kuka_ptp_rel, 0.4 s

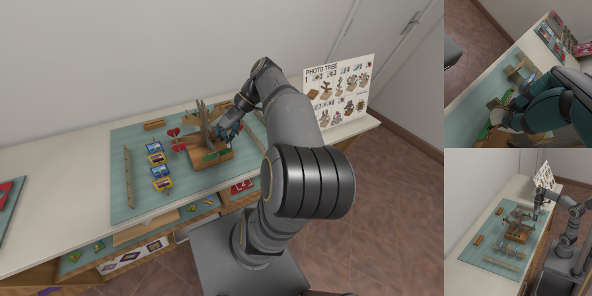R joints 26 -7 0 107 33 98 -117, 325 -27 187, -1 1 -100, -1 100 1, 2, tips 12 31 105, 18 45 106, 3 47 106. Torso joints 410. Base. Head -23 51. Camera 9 128 577, 58 -25 -78, -39 -92 0

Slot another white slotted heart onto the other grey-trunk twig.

PTP_REL {A1 0.74, A2 -0.35, A3 -1.04, A4 1.63, A5 1.91, A6 -1.17, A7 -0.38}
GRIP(0.0)
